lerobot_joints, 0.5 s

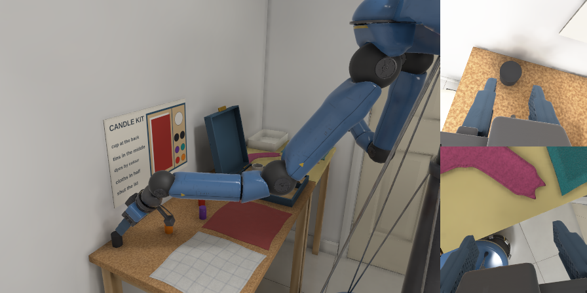R joints 35 5 118 9 -110 -31, 427 -418 133, 26 0 -97, 0 -100 0, 94. L joints 42 30 64 18 -57 -28, 612 614 80, 61 20 -77, 32 -95 0, 42. Torso joints 683. Base. Camera -150 1036 626, 63 -71 -33, -75 -66 0
{"right_j1.pos": 34.9, "right_j2.pos": 4.7, "right_j3.pos": 118.0, "right_j4.pos": 8.9, "right_j5.pos": -110.1, "right_j6.pos": -30.8, "right_grip.pos": 100, "left_j1.pos": 41.8, "left_j2.pos": 29.7, "left_j3.pos": 63.5, "left_j4.pos": 17.8, "left_j5.pos": -57.0, "left_j6.pos": -28.2, "left_grip.pos": 45, "t1.pos": 683.3, "forward.pos": 0.0, "left.pos": 0.0, "turn_left.pos": 0.0}

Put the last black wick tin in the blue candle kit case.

{"right_j1.pos": 35.0, "right_j2.pos": 4.6, "right_j3.pos": 118.1, "right_j4.pos": 9.0, "right_j5.pos": -110.1, "right_j6.pos": -30.9, "right_grip.pos": 100, "left_j1.pos": 40.9, "left_j2.pos": 36.7, "left_j3.pos": 45.3, "left_j4.pos": 19.8, "left_j5.pos": -46.0, "left_j6.pos": -31.5, "left_grip.pos": 45, "t1.pos": 683.3, "forward.pos": 0.0, "left.pos": 0.0, "turn_left.pos": 0.0}
